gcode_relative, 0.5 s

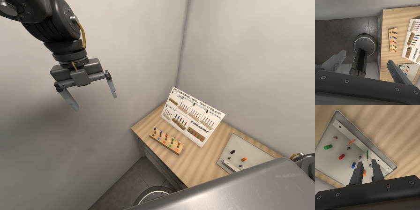R 89 -584 158, 0 0 -100, 6 100 0, 23. L 431 119 543, -8 -2 -100, 25 -97 0, 110. Base. Camera 128 -20 786, 67 -17 -72, -24 -97 0

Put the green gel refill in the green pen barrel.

T1 G91 G1 X-0.3 Y0.0 Z-35.5
